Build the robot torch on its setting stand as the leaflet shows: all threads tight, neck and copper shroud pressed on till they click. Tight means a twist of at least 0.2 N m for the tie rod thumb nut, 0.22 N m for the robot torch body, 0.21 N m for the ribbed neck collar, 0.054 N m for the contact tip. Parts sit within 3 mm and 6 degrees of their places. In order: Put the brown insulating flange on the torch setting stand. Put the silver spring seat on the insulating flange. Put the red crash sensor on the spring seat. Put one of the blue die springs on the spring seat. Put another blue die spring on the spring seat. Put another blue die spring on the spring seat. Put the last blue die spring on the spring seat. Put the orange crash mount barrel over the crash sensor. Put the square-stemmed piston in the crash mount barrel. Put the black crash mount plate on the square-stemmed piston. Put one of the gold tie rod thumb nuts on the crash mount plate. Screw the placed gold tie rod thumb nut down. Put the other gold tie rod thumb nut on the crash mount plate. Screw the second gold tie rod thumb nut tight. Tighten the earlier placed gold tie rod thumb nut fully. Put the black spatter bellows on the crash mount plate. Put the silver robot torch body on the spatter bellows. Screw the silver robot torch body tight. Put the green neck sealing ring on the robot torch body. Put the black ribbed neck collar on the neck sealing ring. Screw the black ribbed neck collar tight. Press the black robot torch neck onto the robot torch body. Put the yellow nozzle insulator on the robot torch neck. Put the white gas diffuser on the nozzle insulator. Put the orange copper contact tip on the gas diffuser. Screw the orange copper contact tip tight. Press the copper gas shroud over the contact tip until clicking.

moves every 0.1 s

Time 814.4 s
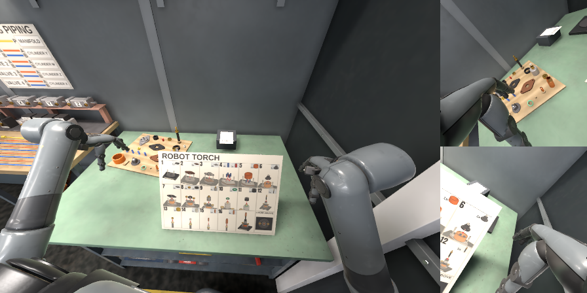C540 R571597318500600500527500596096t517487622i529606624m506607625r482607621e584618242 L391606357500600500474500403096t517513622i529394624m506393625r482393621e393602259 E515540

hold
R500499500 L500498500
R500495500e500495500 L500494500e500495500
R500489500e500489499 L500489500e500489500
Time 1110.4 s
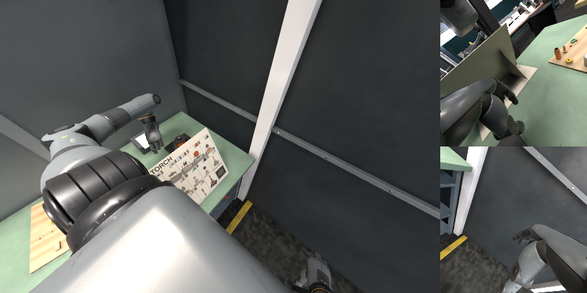C551 R577678244500600500564500577096t517487622i529606623m506607625r482607621e523603153 L417651367499600497455502589021t517480624i526428625m506456575r487460566e407574313 E540552

B432500500
B431500500
B431500500
B432500500
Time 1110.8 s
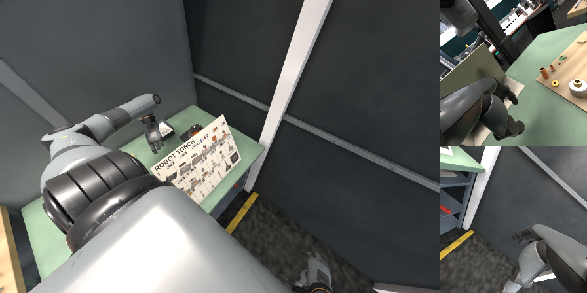C551 R577677244500600500564500577096t517487622i529606623m506607625r482607621e524603154 L418651367499600497455502589021t517480624i526428625m506456575r487460566e407574313 E540552

B433500499
B436500499
B440500500
B446500500
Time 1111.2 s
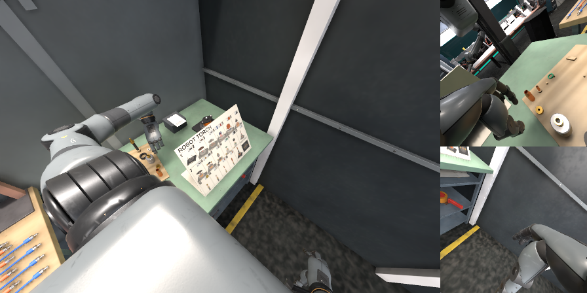C551 R577677244500600500564499577096t517487622i529606623m506607625r482607621e524603154 L418651367499600498455502589021t517480624i526428625m506456575r487460566e407574313 E540552

B452500500
B458500500
B466500500
B474500500
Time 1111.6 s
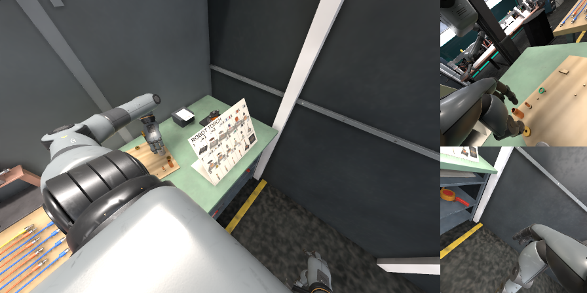C551 R577677244500600501564499577096t517487622i529606623m506607625r482607621e523603153 L418651367499600498455502589021t517480624i526428625m506456575r487460566e406574312 E540552

B482500500
B491500500
hold
hold
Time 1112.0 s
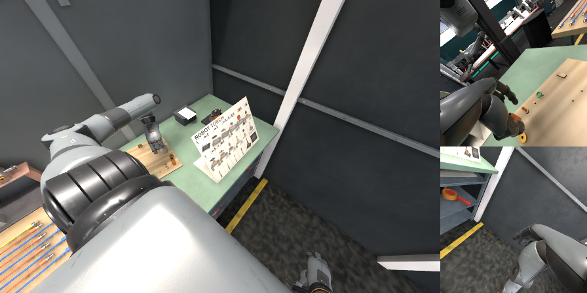C551 R577677244500600500564499577096t517487622i529606623m506607625r482607621e521603151 L418651367499600498455502589021t517480624i526428625m506456575r487460566e405574310 E540552

L503504503500490500500
L505508503501480500500
L505511503501473500500
L506512504501469500500
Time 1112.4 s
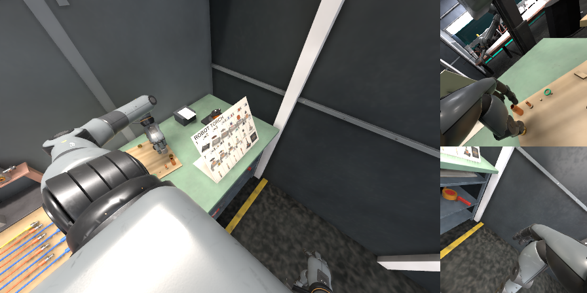C551 R577677244500600500564500577096t517487622i529606623m506607625r482607621e521603151 L420655369499600498429501571021t517480624i526428625m506456575r487460566e405577309 E540552

L508513506501467500500
L509514507501467500500
L508515506501467500500e493507483
L507515505502468500500e491504481
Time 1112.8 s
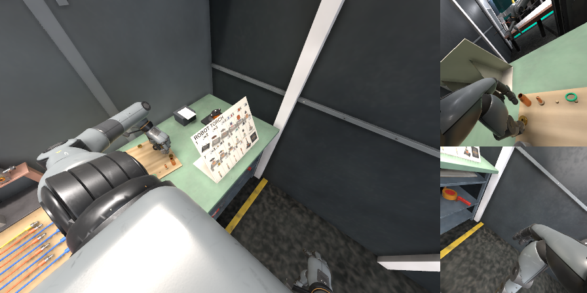C551 R577677244500600500564500577096t517487622i529606623m506607625r482607621e521603151 L423661371499600498404500528021t517480624i526428625m506456575r487460566e402580302 E540552

L507515504502470500500e492505480
L507515504501472500500e495508481
L506513504501478500500
L504511503501485500500
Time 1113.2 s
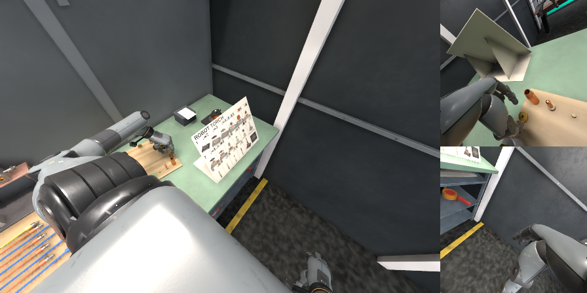C551 R577678244500600500564500577096t517487622i529606623m506607625r482607621e521603151 L426667373500600499400500490021t517480624i526428625m506456575r487460566e400583295 E540552

L502507501501493500500
hold
hold
hold
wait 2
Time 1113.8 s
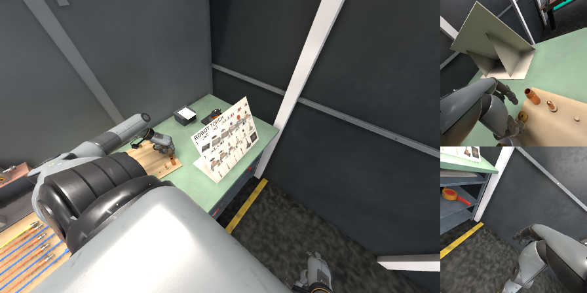C551 R577677244500600500564500577096t517487622i529606623m506607625r482607621e521603151 L426668373500600500401500487021t517480624i526428625m506456575r487460566e400584293 E540552

hold
hold
L500500499
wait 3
L501510503
L503519505
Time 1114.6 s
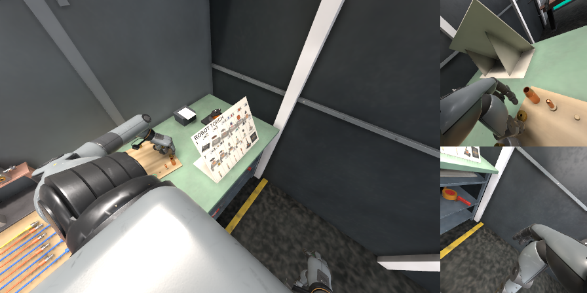C551 R577677244500600500564500577096t517487622i529606623m506607625r482607621e521603151 L427671374500600500401500487021t517480624i526428625m506456575r487460566e401585294 E540552

L503520505
L502517503
L501513501
L500508500
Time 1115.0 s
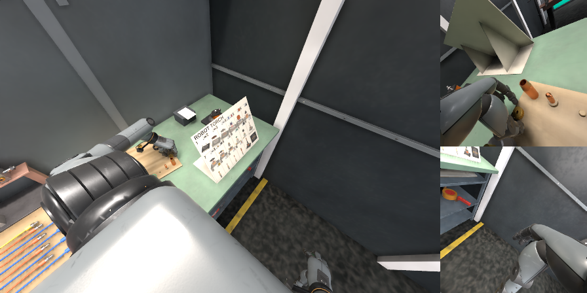C551 R577677244500600500564500577096t517487622i529606623m506607625r482607621e521603151 L427678375500600500401500487021t517480624i526428625m506456575r487460566e405590297 E540552

L500504499
hold
hold
hold
Lt500495500i500505500
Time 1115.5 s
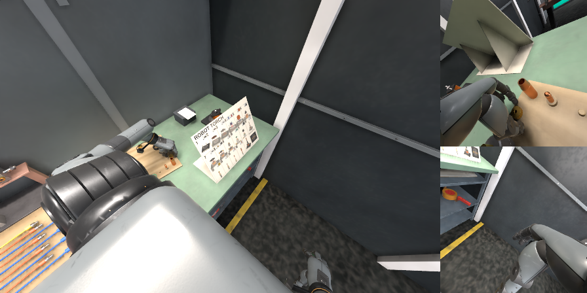C551 R577678244500600500564500577096t517487622i529606623m506607625r482607621e521603151 L427679375500600500401500487021t517480624i526428625m506456575r487460566e406590297 E540552

hold
Lt500495500i500505500
Lt500496500i500505500
Lt500496500i500505500
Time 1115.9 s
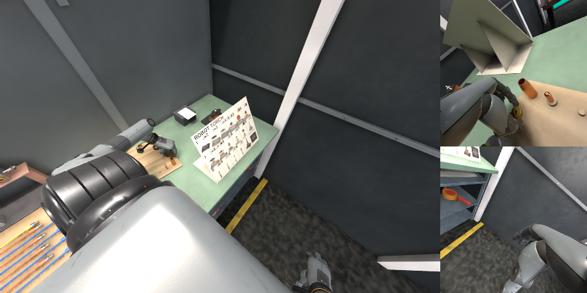C551 R577678244500600500564500577096t517487622i529606623m506607625r482607621e521603151 L427679375500600500401500487012t517474624i525435625m506456575r487460566e406590297 E540552

Lt500496500i500505500
Lt500500499i500502500
Lt500496499i499505498m500500499r500500499
Lt501492498i500509497m500500497r500500497
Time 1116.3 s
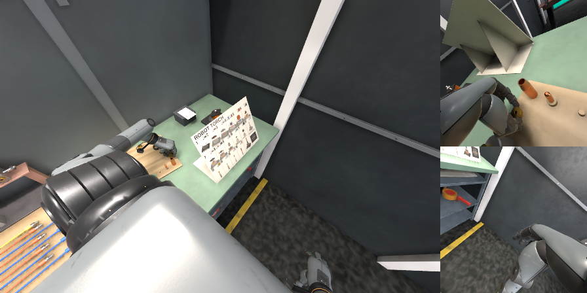C551 R577678244500600500564500577096t517487622i529606623m506607625r482607621e521603151 L427679375500600500401500487010t517473623i525437625m506456574r487460566e406590297 E540552

Lt501489498i499509497
Lm500500497r500500497
Li499509497m500500497r500500497
Li499510497m500500497r500500497
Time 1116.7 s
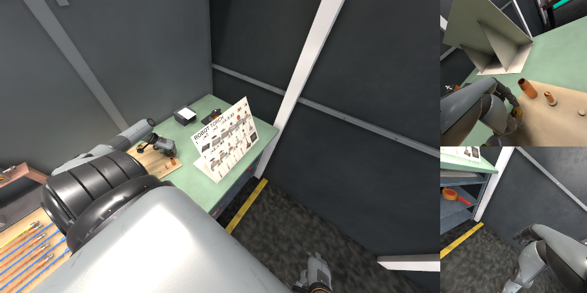C551 R577677244500600500564500577096t517487622i529606623m506607625r482607621e521603151 L427679375500600500401500487009t516472623i525438625m506456570r487460562e406590297 E540552

Lt503494498i500507498m500500497r500500497
Lt503496499i500504499m500500497
L500498500m500500497r500499499
L500495500m500500499r500498500
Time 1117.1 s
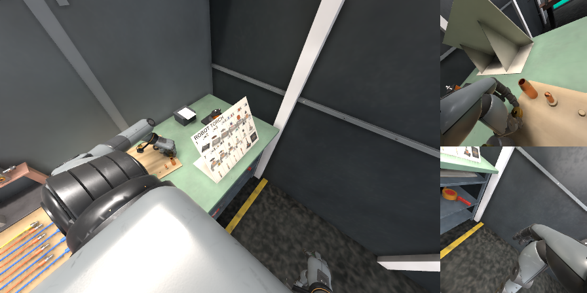C551 R577677244500600500564500577096t517487622i529606623m506607625r482607621e521603151 L428678375500600500401500487010t517473623i525437625m506456566r487459559e405590297 E540552

L500486501500501500500t501495499r500499500
L500474501500502500500
L500463504500508500500
L499456508500517500500e495479515
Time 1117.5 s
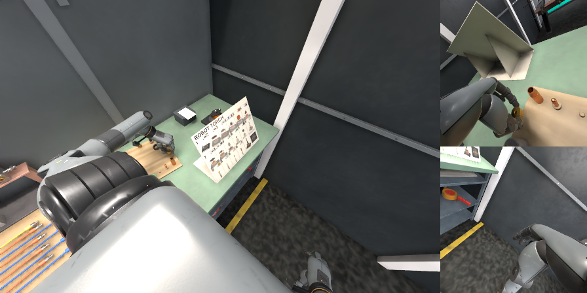C551 R577677244500600500564500577096t517487622i529606623m506607625r482607621e521603151 L427666376500600500400500496010t517473623i525437625m506456567r487459559e402585297 E540552

L500458512500524500500t501494499i499505498e502479526
L500468514499527500500t501493499i499506498e512487532
L500479513499524500500t501492499i499507498m500500499r500499499
L500487510499518500500t502491498i499508498m500500498r500499498
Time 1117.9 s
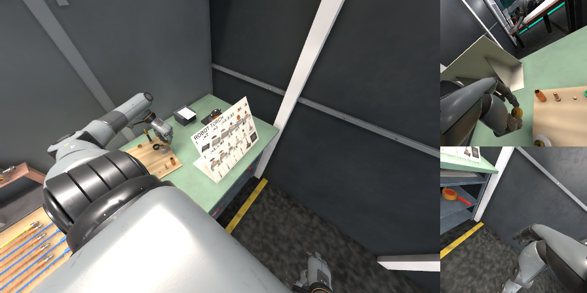C551 R577677244500600500564500577096t517487622i529606623m506607625r482607621e521603151 L427653381500600500405500532009t516472623i525437625m506456566r487458559e405579308 E540552

L499493505499511500500i499510497
Li499509497m500499498r500499498
L500499500500501500500t502495499i499506498r500500499
L500500500t502496499i500504499m500500501r500501501
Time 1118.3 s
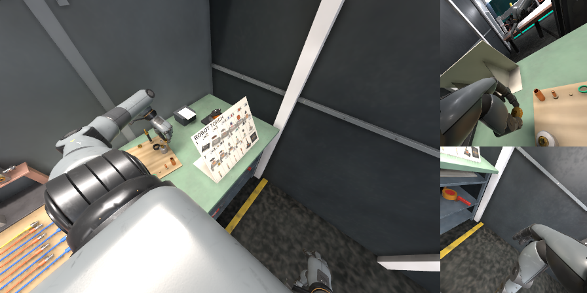C551 R577677244500600500564500577096t517487622i529606623m506607625r482607621e521603151 L427652383500600500408500538010t516472623i525437625m506455564r486457557e408579312 E540552

Lm500501502r500501502
Lm500501503r500501502 B502500500
Lr500500502 B509500500
B520500499
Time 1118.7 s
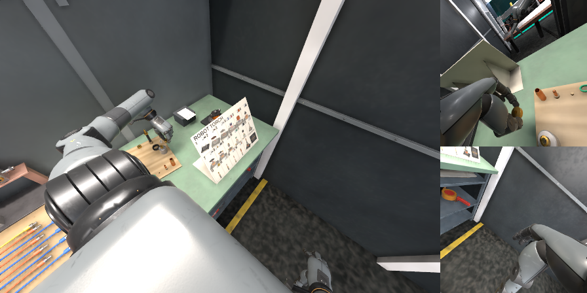C551 R577677244501600501564499577096t517487622i529606623m506607625r482607621e521603151 L427652383500600500408500538009t517472623i525437625m506456567r487458559e408579312 E540552

B532500499
B542500499
B549500499
B556500498
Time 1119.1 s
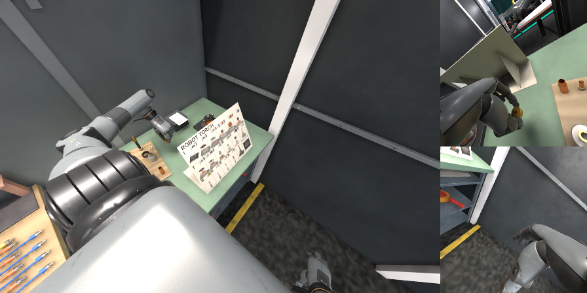C551 R577677244500600500564500577096t517487622i529606623m506607625r482607621e519603148 L427652382500600500408500538009t517472623i525437625m506456567r487458560e406579309 E540552

B562500498
B565500498
B566500499
B566500498
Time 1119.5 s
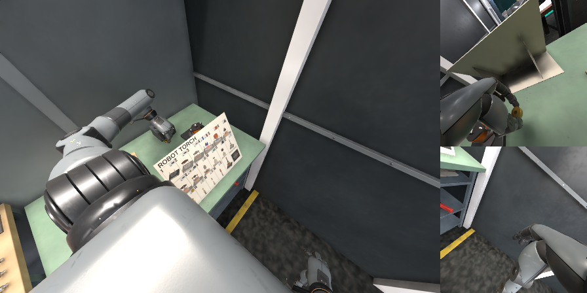C551 R577677244500600500564500577096t517487622i529606623m506607625r482607621e519603148 L427652382500600500408500538009t517472623i525437625m506456567r487458560e406579309 E540552

B563500498
B559500498
B553500499
B545500499
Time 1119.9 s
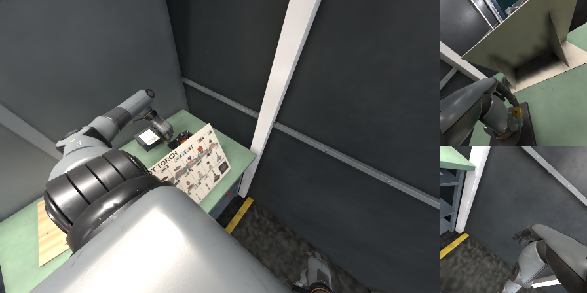C551 R577678243500600500564500577096t517487622i529606623m506607625r482607621e519603148 L427652382500600499408500538009t517472623i525437625m506456567r487458560e406579309 E540552

B536500499
B527500500
B516500500
hold
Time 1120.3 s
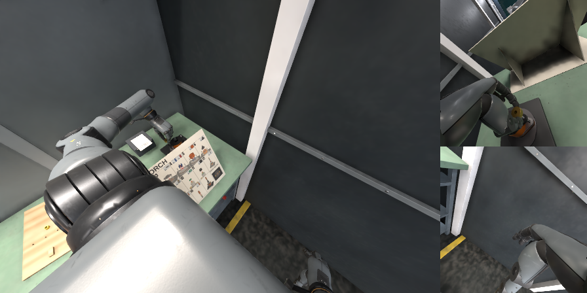C551 R577678243500600500564500577096t517487622i529606623m506607625r482607621e520603150 L427652382500600499408500538009t517472623i525437625m506456567r487458560e407579311 E540552

hold
hold
hold
hold
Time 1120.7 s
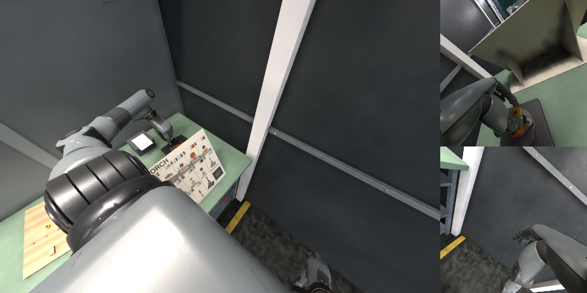C551 R577677244500600500564499577096t517487622i529606623m506607625r482607621e521603151 L427652383500600500408500538009t517472623i525437625m506456567r487458560e408579312 E540552

L504504503
L506507504
L505508503
L502508501
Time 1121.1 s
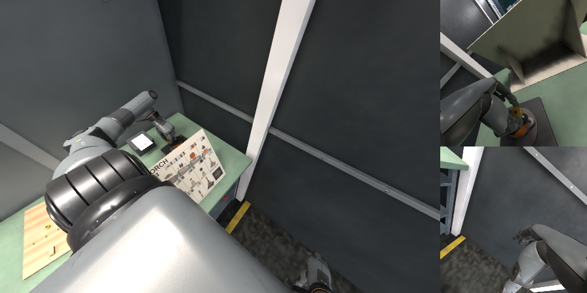C551 R577677244500600500564500577096t517487622i529606623m506607625r482607621e521603151 L429655384500600500408500538009t517472623i525437625m506456567r487458560e410580314 E540552

L500505500
hold
L500500500
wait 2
L500500500
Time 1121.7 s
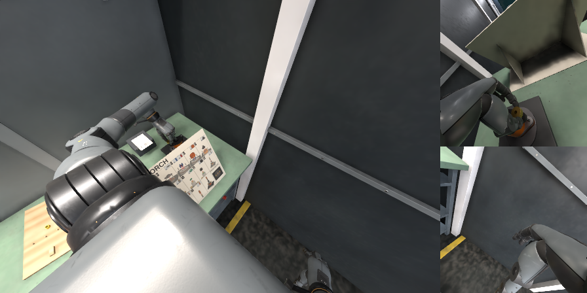C551 R577677244500600500564500577096t517487622i529606623m506607625r482607621e521603151 L429656384500600500408500538009t517472623i525437625m506456567r487458560e411581314 E540552

L500502501500500498500
L500503501501500497500
L500502501
L499501500500500499500
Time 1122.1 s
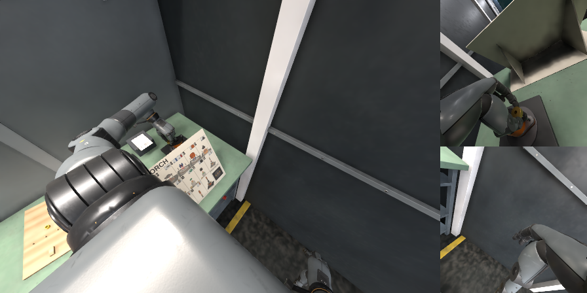C551 R577677244500600500564500577096t517487622i529606623m506607625r482607621e521603151 L429657384503600500408502538009t517472623i525437625m506456567r487458560e412582314 E540552

L500501500
L501502500
L502501501
L502501501
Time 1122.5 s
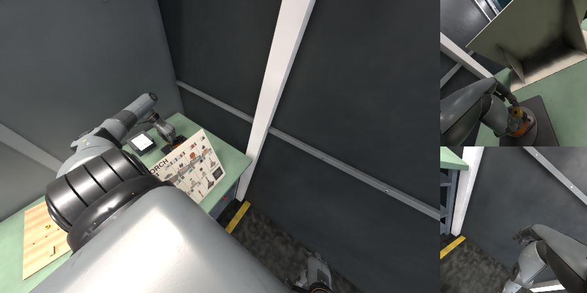C551 R577677244500600500564500577096t517487622i529606623m506607625r482607621e521603151 L429658385503600500408503538009t517472623i525437625m506456567r487458560e413582315 E540552

L501501500
L501501500
L501501500
L501501500
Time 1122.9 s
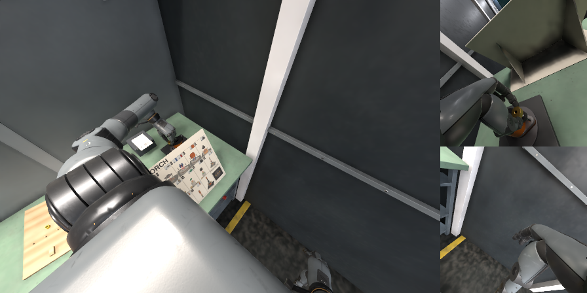C551 R577677244500600500564500577096t517487622i529606623m506607625r482607621e521603151 L430658385503600500408503538009t517472623i525437625m506456567r487458560e413583315 E540552

L500501500
L500502500
L500502499
hold
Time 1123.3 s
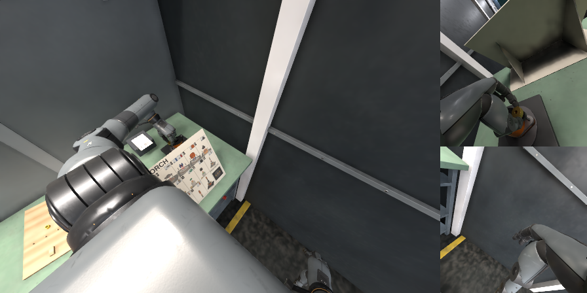C551 R577677244500600500564500577096t517487622i529606623m506607625r482607621e521603151 L429659384503600500408503538009t517472623i525437625m506456567r487458560e413583315 E540552

L500501500
L500502500
hold
L500501500
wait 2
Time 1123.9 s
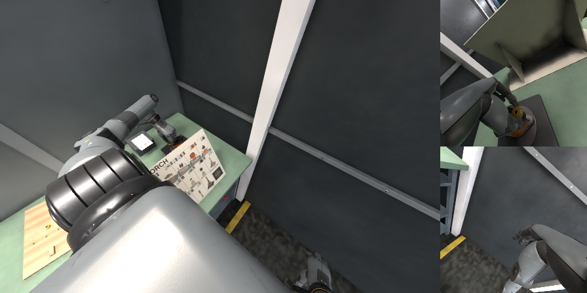C551 R577677244500600500564500577096t517487622i529606623m506607625r482607621e521603151 L429660385503600500408503538010t517472623i525437625m506456567r487458560e414583315 E540552

Lt500496499
L500501500t500499500i500501500
Lt500501500i500499500
Lt500501500i500499500
Lt500502500i500498500
Lt500503500i500497500
hold
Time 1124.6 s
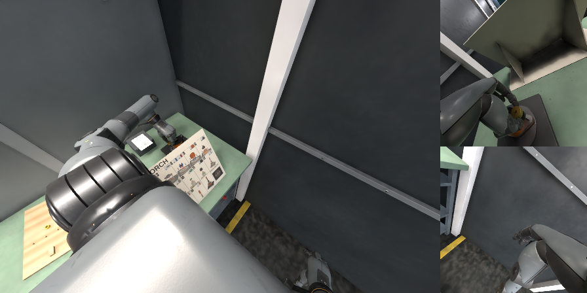C551 R577677244500600500564500577096t517487622i529606623m506607625r482607621e521603151 L429660384503600500408503538013t517475623i525435625m506456567r487458560e414583315 E540552

Lt500501500i500497500m500500503r500501503
Lm500500505r500501505
Lm500500506r500501505
hold
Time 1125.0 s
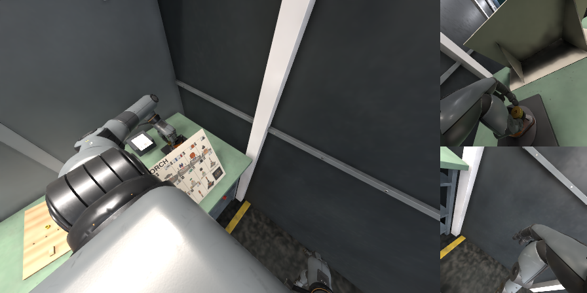C551 R577677244500600500564500577096t517487622i529606623m506607625r482607621e521603151 L429660385503600500408503538016t517476623i525432625m506456572r487459564e414583315 E540552

Lm500500503r500500502
Lr500500501
hold
L502500503
L503499507
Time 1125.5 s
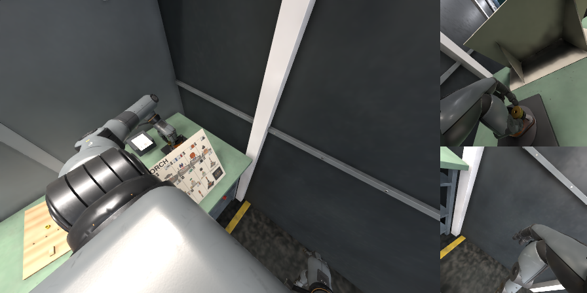C551 R577677244500600500564500577096t517487622i529606623m506607625r482607621e521603151 L430660385503600500408503538016t517476623i525432625m506456575r487459566e414583316 E540552

L497499509
L490500508
L492500502
L495500495
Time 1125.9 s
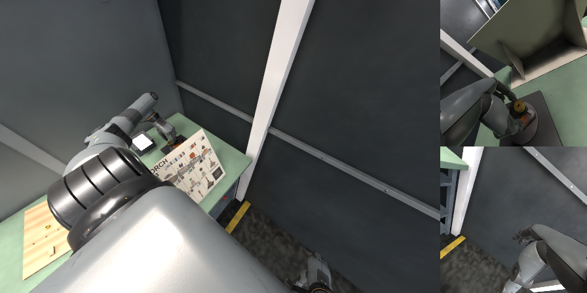C551 R577678244500600500564500577096t517487622i529606623m506607625r482607621e521603151 L428660388504600500408503538018t517476623i526427626m506456575r487459566e418583320 E540552

L494500492i500506499
L492500493i499507499
L491500496i499508498
L493500497i499509498
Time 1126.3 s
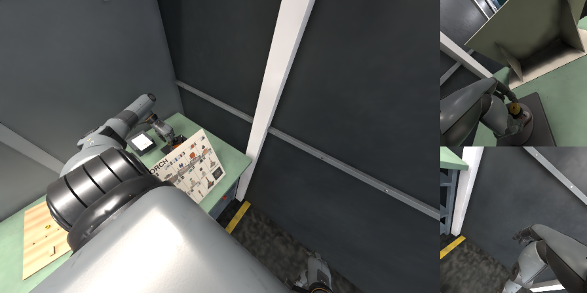C551 R577677244500600500564500577096t517487622i529606623m506607625r482607621e521603151 L426660385504600500408503538018t517476623i526426626m506456575r487459566e415583317 E540552

L507501492i499511498
L520500488i499511498
L517500493
L508499502i500497501
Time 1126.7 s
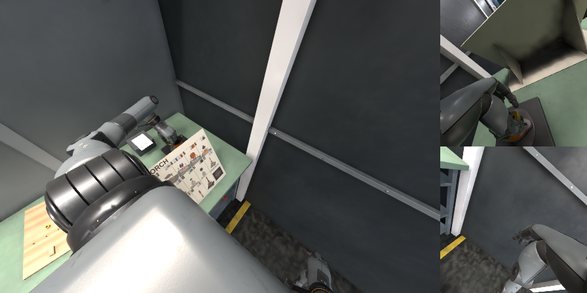C551 R577677244500600500564500577096t517487622i529606623m506607625r482607621e522603151 L431660382503600500408502538016t517479624i525437623m506456575r487459566e411584312 E540552

L507500506t500496500i500495502
L509500507i500495501
L510500506t499494499
R501500499 L508500504t499491499
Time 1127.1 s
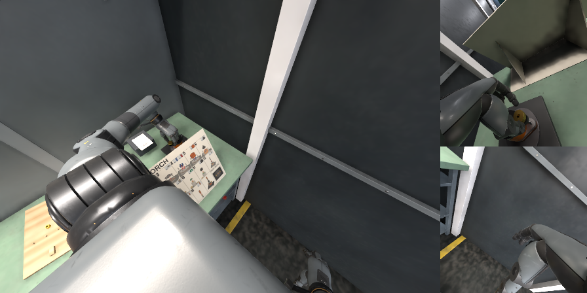C551 R577677244500600500564500577096t517487622i529606623m506607625r482607621e521603151 L433660384503600500408503538022t517482624i525432625m506456575r487459566e414584314 E540552

L494500508t500489498
L480499512t501489498
R500500500 L483499506t501495499
R499500501 L491500497t500502500
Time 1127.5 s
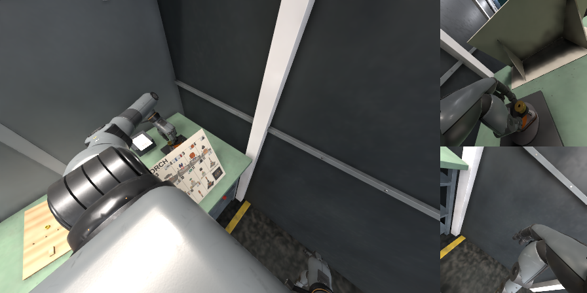C551 R577677244500600500564500577096t517487622i529606623m506607625r482607621e521603151 L428660388504600500408504538012t517472623i526429625m506456575r487459566e418583319 E540552

L493500492t500504501
L492500492i500504500
L490500494i499506499
R500500501 L492500496i499508499
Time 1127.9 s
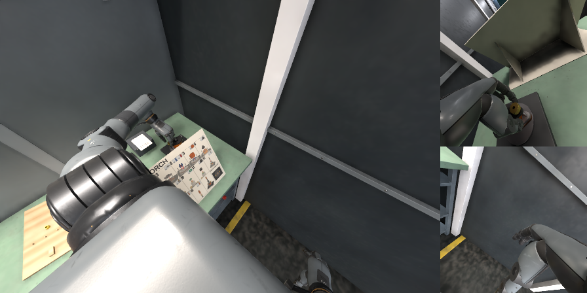C551 R577677244500600500564500577096t517487622i529606623m506607625r482607621e521603151 L425660385504600500408503538018t517475623i526426626m506456575r487459566e415583317 E540552

L507501492i499509498e488497489
L521501488i499510498
L519500493i499505499
L509499502i500498500
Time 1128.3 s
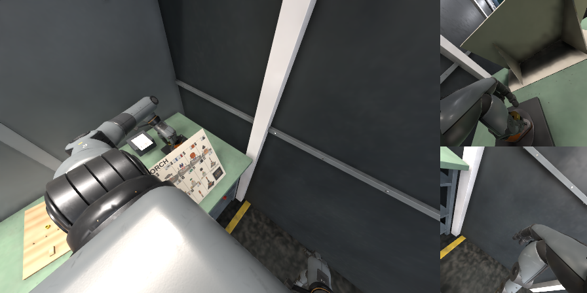C551 R577677244500600500564500577096t517487622i529606623m506607625r482607621e521603151 L431660382503600500408502538017t516479624i525436624m506456575r487459566e411583312 E540552

R501500499 L506499507i500496501
L508500508t499495499
L511500505t499494499
L509500503t499492499
